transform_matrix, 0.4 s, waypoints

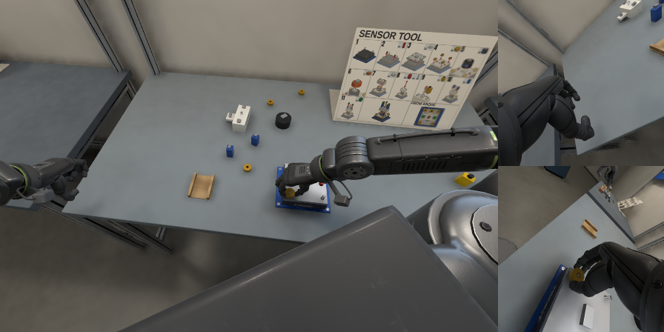R 302 -229 62, 0 0 -100, 58 82 0, 20, tips 13 22 104, 21 55 106, 5 55 105, -9 36 47, -18 35 43. L 491 256 132, 0 0 -100, -92 40 0, 20, tips 14 -17 90, 14 -62 92, 5 -36 62, -9 -34 55, -18 -32 50. Base. Head -23 57. Camera 116 -27 583, 50 -21 -84, -39 -92 0
right matrix: -0.818 0.575 0.003 0.302 0.575 0.818 -0.001 -0.229 -0.003 0.001 -1.000 0.062; gripper: 0.020; thumb: 0.013 0.022 0.104; index: 0.021 0.055 0.106; middle: 0.005 0.055 0.105; ring: -0.009 0.036 0.047; little: -0.018 0.035 0.043
left matrix: -0.401 -0.916 0.001 0.491 -0.916 0.401 0.000 0.256 0.000 -0.001 -1.000 0.132; gripper: 0.020; thumb: 0.014 -0.017 0.090; index: 0.014 -0.062 0.092; middle: 0.005 -0.036 0.062; ring: -0.009 -0.034 0.055; little: -0.018 -0.032 0.050
base: 0.000 0.000 0.000
head: -0.399 0.998

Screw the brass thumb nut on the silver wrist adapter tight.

right matrix: -0.960 0.280 -0.001 0.302 0.280 0.960 -0.010 -0.230 -0.002 -0.010 -1.000 0.062; gripper: 0.028; thumb: 0.014 0.017 0.104; index: 0.021 0.061 0.106; middle: 0.005 0.061 0.105; ring: -0.009 0.035 0.047
left matrix: -0.401 -0.916 0.002 0.491 -0.916 0.401 0.001 0.256 -0.001 -0.001 -1.000 0.132; thumb: 0.014 -0.016 0.091; index: 0.015 -0.062 0.091; little: -0.017 -0.032 0.049
